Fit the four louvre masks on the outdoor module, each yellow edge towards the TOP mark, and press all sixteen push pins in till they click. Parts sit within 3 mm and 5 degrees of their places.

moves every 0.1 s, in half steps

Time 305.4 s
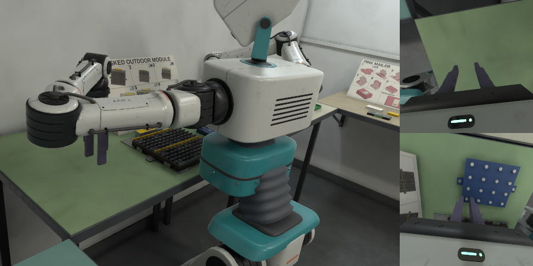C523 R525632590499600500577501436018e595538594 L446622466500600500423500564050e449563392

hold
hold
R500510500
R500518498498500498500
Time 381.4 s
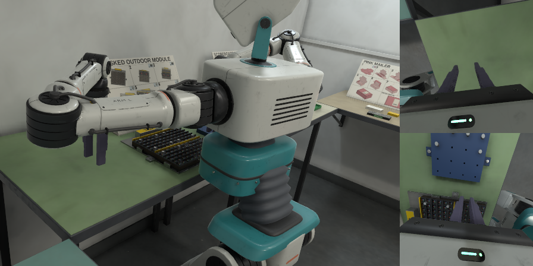C523 R535628562499600500577500436018e600537594 L446622466500600500423500564050e449563391

R570500565e602524499
R572502567e601528491
R570506565
R563514557e582550485
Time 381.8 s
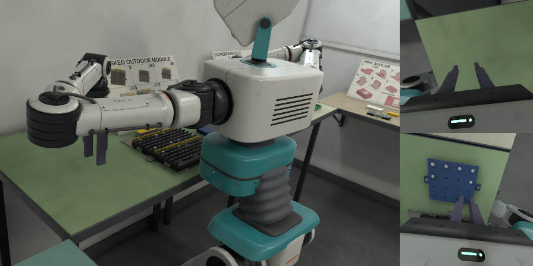C523 R551628576499600500577501436018e623544592 L446622466500600500423500564050e449563391

R554522550e563552486
R533528532e534530492
R514528514
R503522505
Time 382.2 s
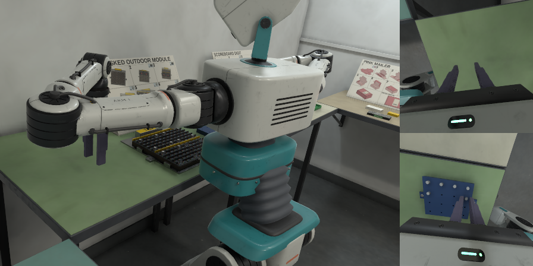C523 R559634583500600500577500436018e633551590 L446622466500600500423500564050e449563391

R500512500
R500506500
hold
hold
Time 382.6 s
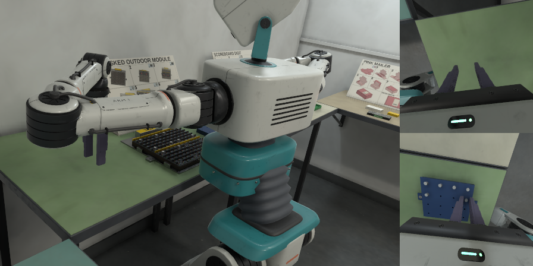C523 R559636583500600500577500436018e632552590 L446622466500600500423500564050e449563392

hold
R498500500500500500482
hold
R500500500
hold
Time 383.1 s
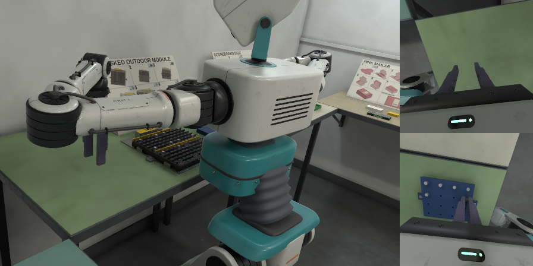C523 R559636583500600500577500436008e632552590 L446622466500600500423500564050e449563392

hold
hold
R500486498
R500462498
R487450482
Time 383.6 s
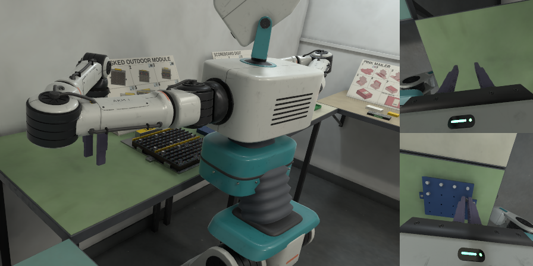C523 R559632583500600500577500436008e633551590 L446622466500600500423500564050e449563392

R466454450
R450466427e428452518
R441484415e410448517
R440496413
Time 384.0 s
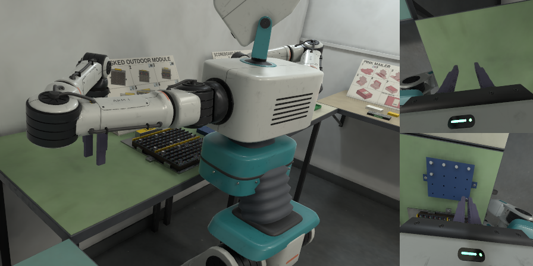C523 R549624569500600501577500436008e618542593 L446622466500600500423500564050e449563392

R440500411
R440500411
R438502410
R438502410e382474478
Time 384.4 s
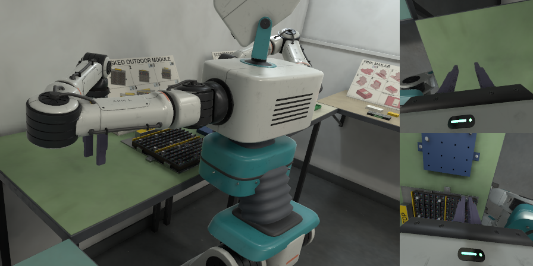C523 R536624549501600501577500436008e592535593 L446622466500600500423500564050e449563392

R438500410e386476469
R438498410e391484461
R438500410e396492454
R438502410e401496447
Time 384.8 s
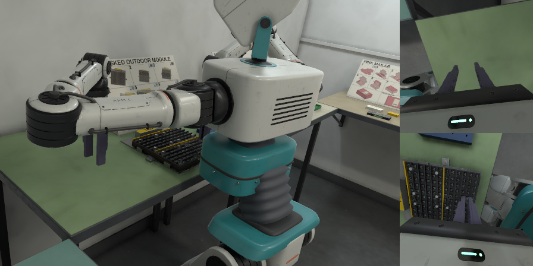C523 R523624530501600501577500436008e567531584 L446622466500600500423500564050e449563392

R438500410e407500440
R440500413e417502437
R443504417e425506437
R452508433
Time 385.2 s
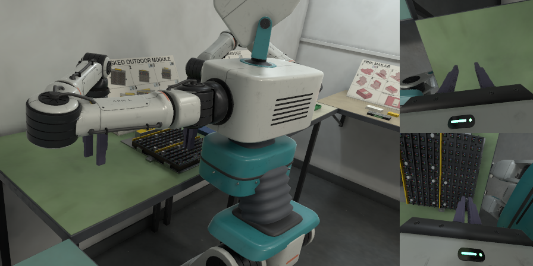C523 R510625510501600501577500436008e548531569 L446622466500600500423500564050e449563392

R467514456
R482516477
R493514491
R498510500
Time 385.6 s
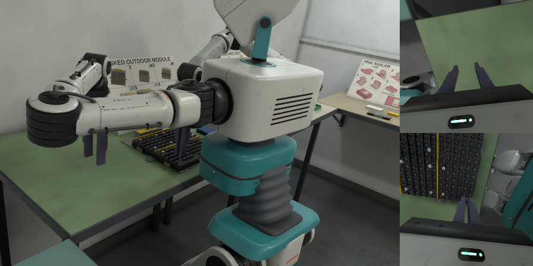C523 R505628503500600500577500436008e542533564 L446622466500600500423500564050e449563392

hold
hold
hold
R500504500
R500508498
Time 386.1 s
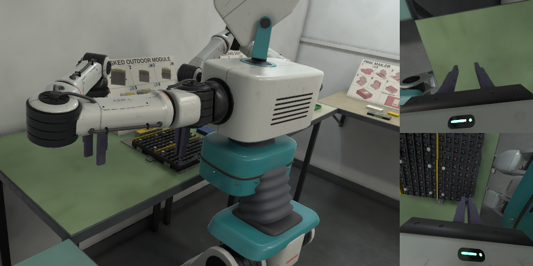C523 R505629504500600500577500436008e541534564 L446622466500600500423500564050e449563391

R500510498
R500510500
R500510500
R500508500
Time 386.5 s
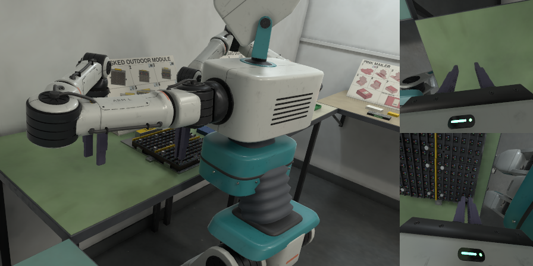C523 R505631503500600500577500436008e541535563 L446622466500600500423500564050e449563391

R500506500
hold
hold
hold
R502506500
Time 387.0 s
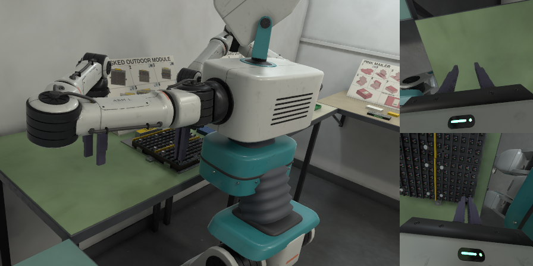C523 R505631503500600500577500436008e540535563 L446622466500600500423500564050e449563391

R502512500
R502516500
R502516500
R500518500
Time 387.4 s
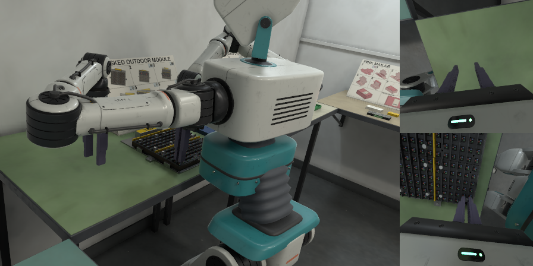C523 R505633503499600500577501436008e540536563 L446622466500600500423500564050e449563391

R500518500
R500512500
hold
R502506500
R502500500500500500510
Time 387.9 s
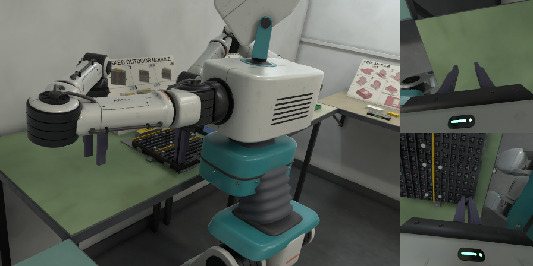C523 R506634503500600500577500436008e540536563 L446622466500600500423500564050e449563391

R502498500500500500504
hold
hold
hold
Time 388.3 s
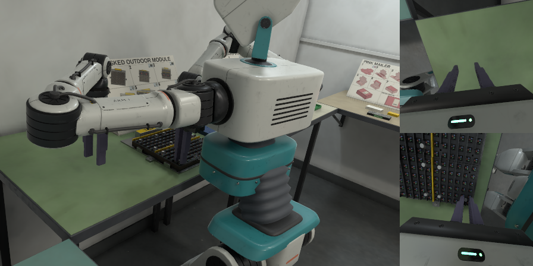C523 R506634503500600500577500436012e540536563 L446622466500600500423500564050e449563391

hold
hold
hold
hold
R505482509
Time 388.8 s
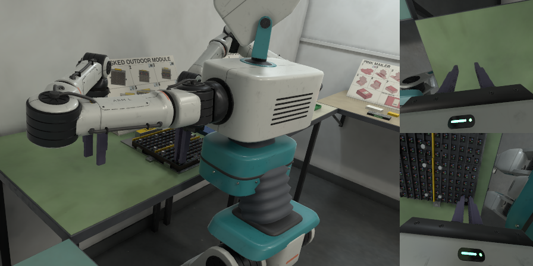C523 R506633504500600500577500436012e540536563 L446622466500600500423500564050e449563392

R514466523500500500506
R532470548
R551484571
R557492583
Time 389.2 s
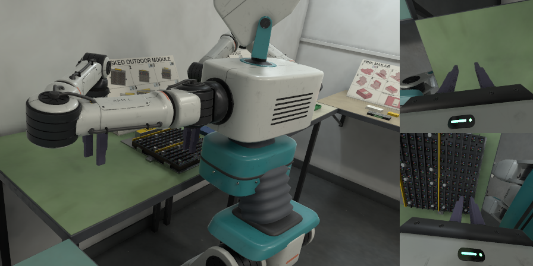C523 R514628516499600500577501436018e550532573 L446622466500600500423500564050e449563391

R559498585e585492561
R559500585500500498500e590494556
R559500585e595502552
R559502585e600508545
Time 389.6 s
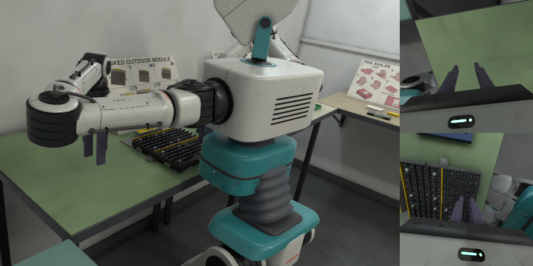C523 R527628535499600499577500436018e571532586 L446622466500600500423500564050e449563391

R559502585e605512538
R559500585e610514531
R559500585e612518521
R559500585e612522511
